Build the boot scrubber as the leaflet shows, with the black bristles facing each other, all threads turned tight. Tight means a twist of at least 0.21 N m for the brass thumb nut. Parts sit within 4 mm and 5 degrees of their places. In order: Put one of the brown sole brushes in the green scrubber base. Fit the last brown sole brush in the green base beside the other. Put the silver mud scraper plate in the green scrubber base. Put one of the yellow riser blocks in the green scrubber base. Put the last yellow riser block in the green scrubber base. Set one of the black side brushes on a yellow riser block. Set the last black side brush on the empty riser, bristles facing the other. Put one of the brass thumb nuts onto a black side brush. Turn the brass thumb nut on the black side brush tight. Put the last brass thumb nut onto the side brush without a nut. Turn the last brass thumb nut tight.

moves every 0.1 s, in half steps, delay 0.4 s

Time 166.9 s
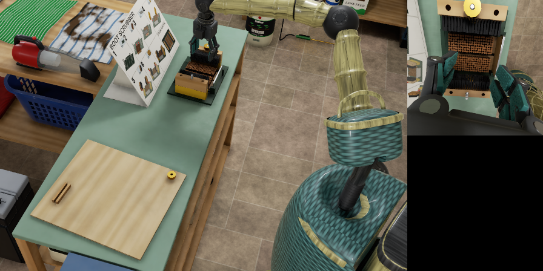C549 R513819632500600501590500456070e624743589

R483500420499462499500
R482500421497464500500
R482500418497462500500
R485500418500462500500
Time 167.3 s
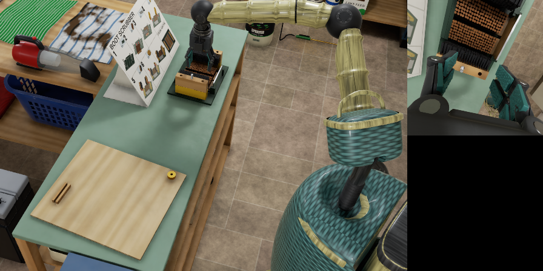C549 R510819615500600501599500484070e625741587

R483502420500462500500
R483504420497462500500
R483506422497462500500
R485508421500462500500
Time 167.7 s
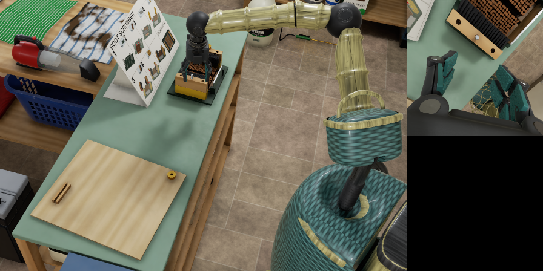C549 R506819600500600500600500509070e624740587

R483508420500464500500
R483510420500464500500
R483512420497462500500
R483514420497462500500
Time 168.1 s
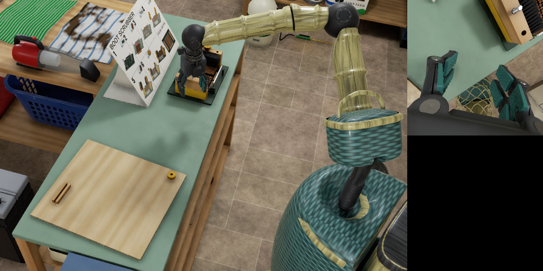C549 R503820581500600500591500540070e620739585

R483514420500462500500
R483516420500462500500
R483516420499462499500
R485518421499462499500
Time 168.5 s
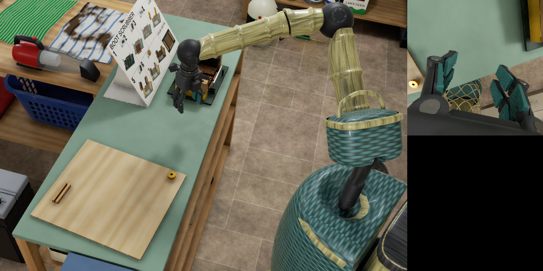C549 R499823563500600500577500564070e613739583

R483516420499462501500
R483516420499462501500
R485518421500464500500
R483518422499464499500
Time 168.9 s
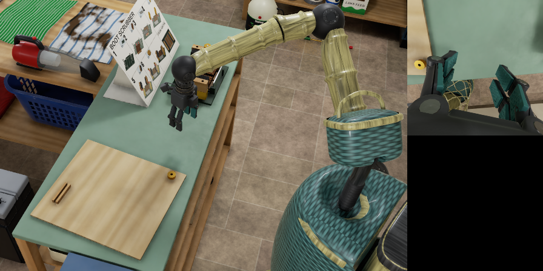C549 R496826546501600501555499584070e605739580

R483516420497462500500
R485514424499464501500
R488516432500468500500
R489512445500474500500
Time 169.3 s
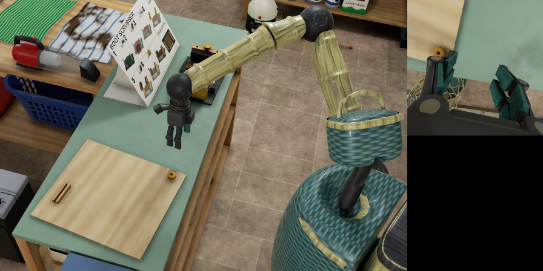C549 R492829531500600501533499594070e598739578

R492508465499484501500
R495502482499490501500
hold
hold
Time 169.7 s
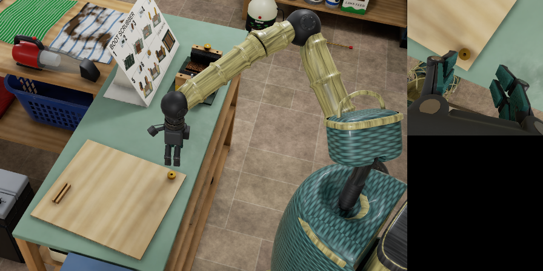C549 R489833514500600501506499600070e587741574

hold
hold
hold
R500502500
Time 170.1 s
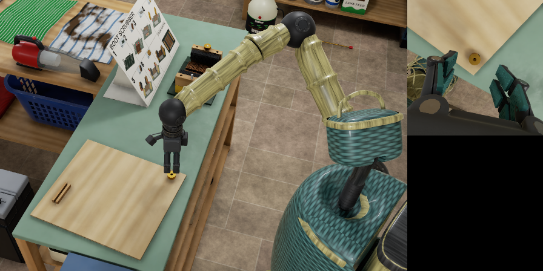C549 R488834509500600500497500600070e584741573

hold
hold
hold
R500518500500500500472
R500536497
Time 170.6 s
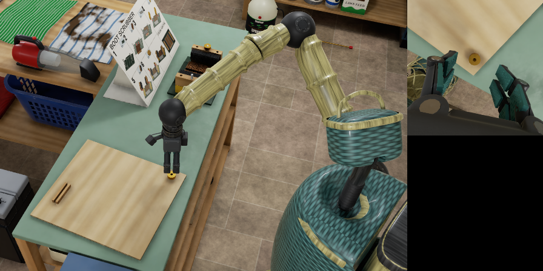C549 R488834510500600500498500600070e584742573

R499554496
R500560497
R500554497
R500542500
R500530500500500500500
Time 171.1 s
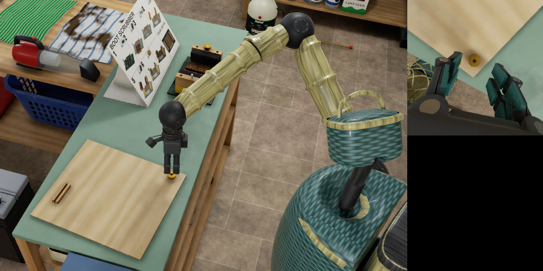C549 R488839509500600500498500600042e582744573

R501522499
R500512500
hold
hold
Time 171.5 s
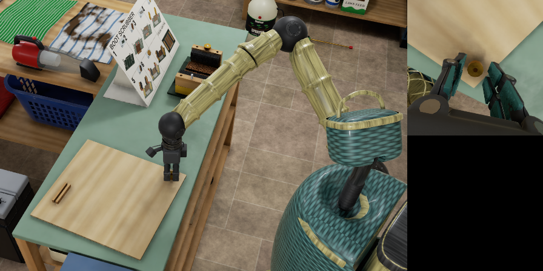C549 R488849509500600500498500600042e579747574

R500498500500500500460
R500498500500500500460
R500500500500500500460
hold
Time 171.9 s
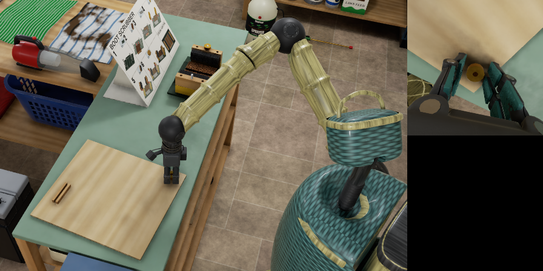C549 R488852509500600500498500600042e578748574

R500498497
R500488497
R500474500
R500460500
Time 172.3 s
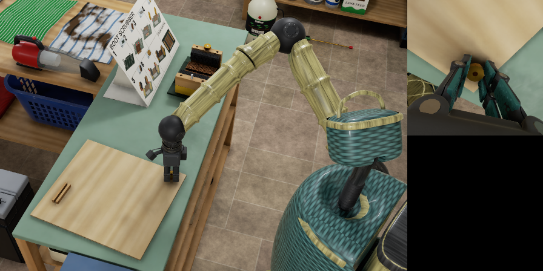C549 R488852509500600500498500600025e578748574

R500452500
R499444499
R500444500
R501458499
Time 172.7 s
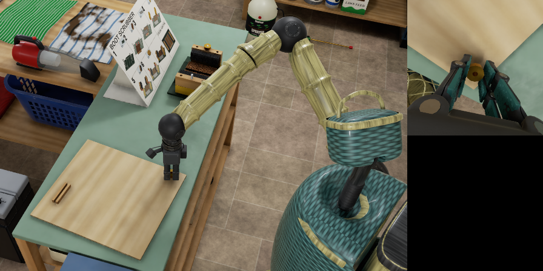C549 R488847509500600500498500600025e580746574

R501474499
R499486499
hold
hold
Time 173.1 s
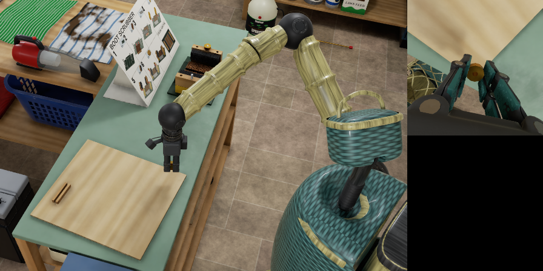C549 R488837509500600500498500600025e583743573

hold
R502498510500494500500
R505496524500486500500
R505492541500476500500
R505488552500468500500
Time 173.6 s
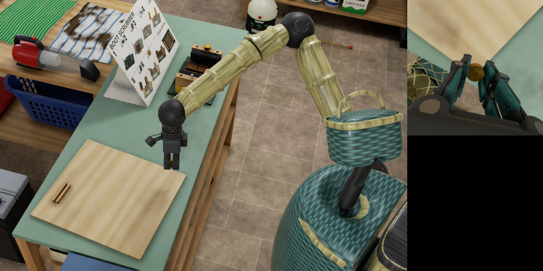C549 R488835509500600500498500600025e583742572

R505488555500464500500
R507488556500462500500
R508488555501462499500
R508488555501462499500
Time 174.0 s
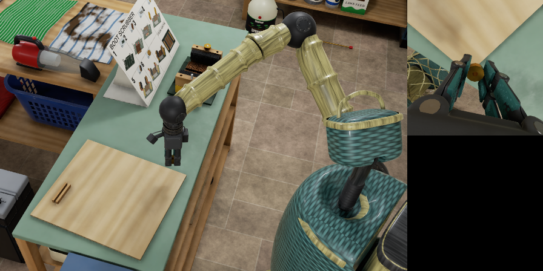C549 R489834515500600500484500599025e588745578

R507488556500464500500
R505490558500464500500
R505488558501462499500
R507488556501462499500
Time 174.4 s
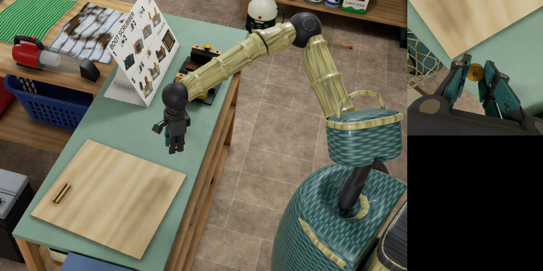C549 R490831528500600500457500590025e595750584

R506488554500464500500
R507488556500464500500e526526522
R507488556500464500500e524526521
R507488556501464499500
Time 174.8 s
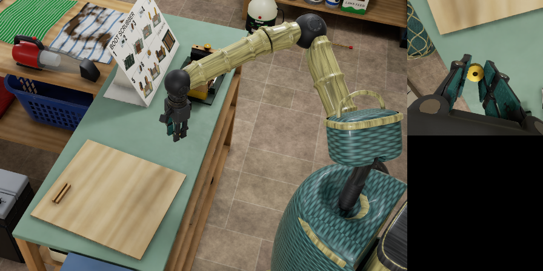C549 R491829541500600500433500575025e601755590

R505488555503462500500
R507490556501462501500
R507490556500464500500
R507490556501464499500
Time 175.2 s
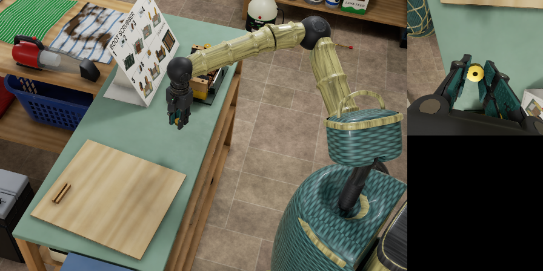C549 R493826553500600499416501554025e606760594

R505488555501464499500
R505490555500462500500
R507492556500462500500
R508494558500462500500
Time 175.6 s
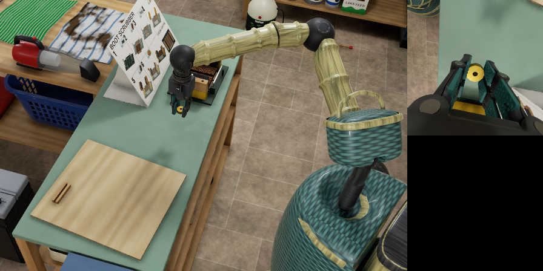C549 R494824564500600500405500531025e610763597

R507492556503464500500
R505492555503464500500
R505494555500464500500
R507496556500462500500
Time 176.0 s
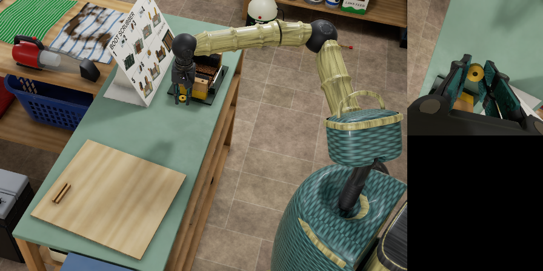C549 R496822576500600499400500503025e613767599

R507496556500462500500
R505496555501464499500
R505498555503464500500
R507500556501464501500
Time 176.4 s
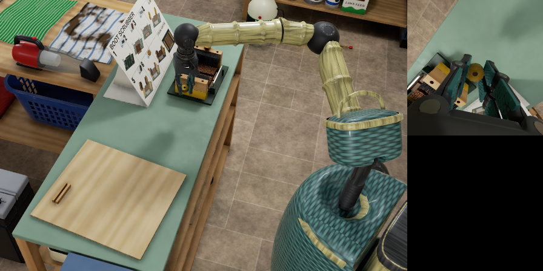C549 R497821590500600499404500472025e617771601

R508498558500462500500
R508498555501462499500
R505498549503466500500
R505500544501470501500
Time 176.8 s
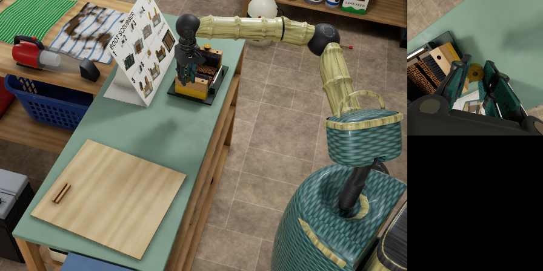C549 R498821603500600500415500447025e618773603

R503508531500480500500
R502516518501488499500
hold
R499502499
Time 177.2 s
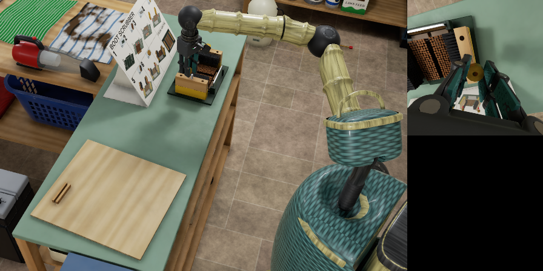C549 R500821613500600500430500428025e619775603

hold
hold
R511500491
R521500484497500500500
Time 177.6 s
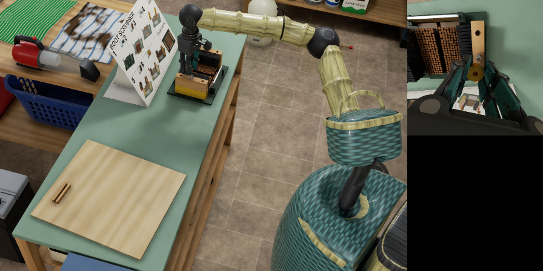C549 R500823618500600500439501421025e619777604

R520502486
R508508491
R501512496e501512504
R500512497
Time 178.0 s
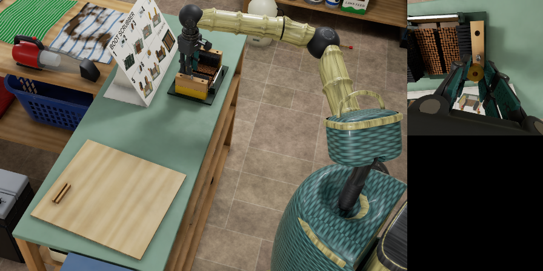C549 R502823617500600500439501421025e621777604

R500510500
R500508500
hold
hold
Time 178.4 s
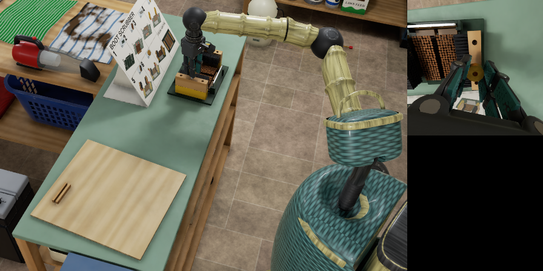C549 R503825616500600499439500421025e622779605

hold
R500506500
R500512500
R500514500
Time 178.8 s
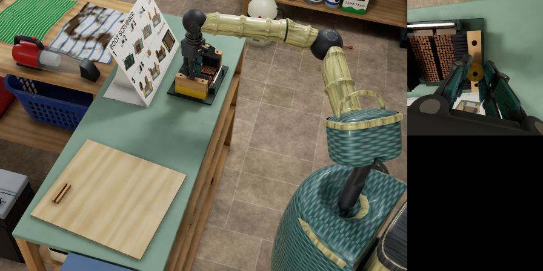C549 R504827616500600499439499421025e622779605

R500510500500506500500
R500504500500532500500
R500504500501562499500
R500504500501586499500
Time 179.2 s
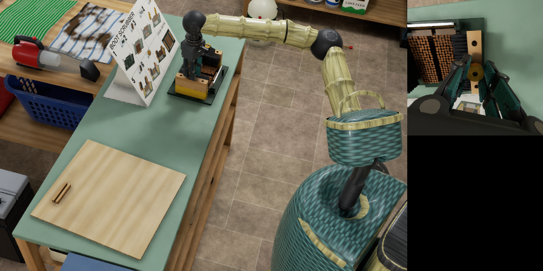C549 R503828616500600499439499421025e622780605

R500504500501598499500
R499504501501604499500
R499504501501606499500e500490497
R499504501501604499500
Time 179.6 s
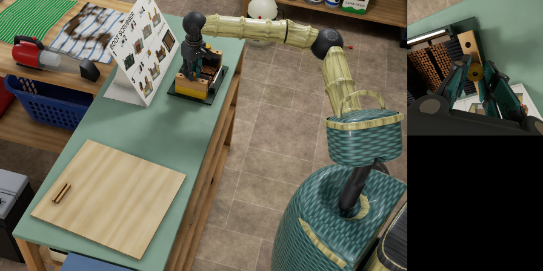C549 R504829615500600499412500452025e623778605

R499504501501604499500
R499504501501604499500
R499502501501606499500
R499502501501604499500
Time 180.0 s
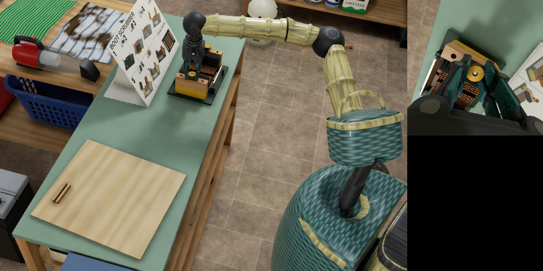C549 R504829615500600499404500526025e623776604

R499502501500604500500
R500502503500604500500
R500502503500606500500e497486494
R500502503500606500500
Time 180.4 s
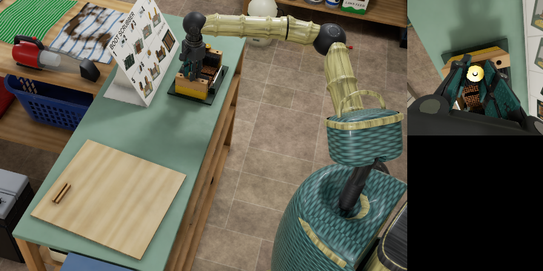C549 R504829615500600500442500581025e623772603

R500502503500606500500
R500502503500606500500
R500502503500606500500
R500502503500604500500
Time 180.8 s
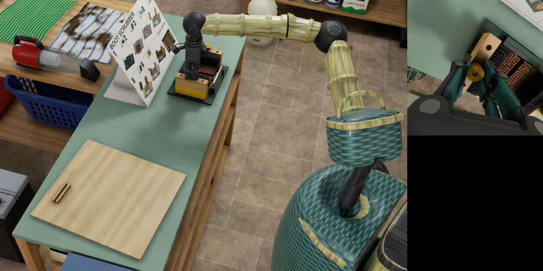C549 R504829615500600500525500597025e623768601

R500502503500604500500
R500502503500604500500
R500502503500606500500e496482490
R500502503500606500500
